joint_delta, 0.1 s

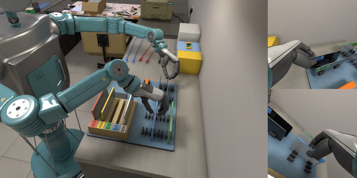R joints 94 19 -75 76 45 -71 53, 683 -72 83, 18 2 -98, 98 10 18, 16, tips 15 32 124, 21 62 125, 4 62 125. L joints 87 40 -74 69 96 -43 40, 690 174 67, 1 -71 -71, -100 -7 5, 0, tips 16 -43 121, 22 -56 124, 5 -55 122. Torso joints 269. Base. Camera 751 -537 586, -24 72 -65, 95 31 0

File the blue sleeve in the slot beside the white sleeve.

R500500500500500500500501t499500500m501500500 Lt503483491i500509496m500508495 B500500500
